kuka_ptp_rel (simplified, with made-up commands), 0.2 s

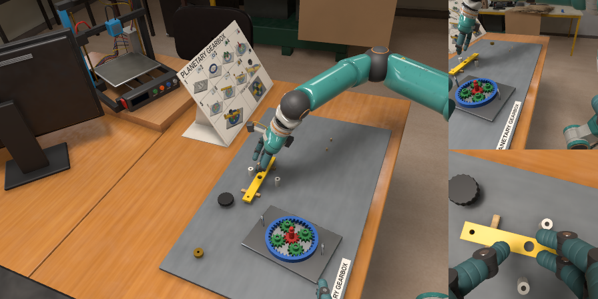R joints 95 76 -58 105 68 -79 142, 619 -277 831, 44 -6 -90, 1 -100 7, 24, tips 0 -21 146, 12 20 147, -12 20 147. L joints 41 45 25 125 -58 89 -129, 374 170 958, -4 -96 -26, -100 5 -5, 126, tips 0 75 145, 12 -74 147, -12 -74 147. Torso joints 337. Base. Camera 474 504 1575, 22 -73 -65, -97 -20 -12

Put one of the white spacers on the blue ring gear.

R: PTP_REL {A1 -1.84, A2 0.61, A3 0.15, A4 -3.52, A5 -0.14, A6 2.91, A7 -3.17}
R: GRIP(24.5)
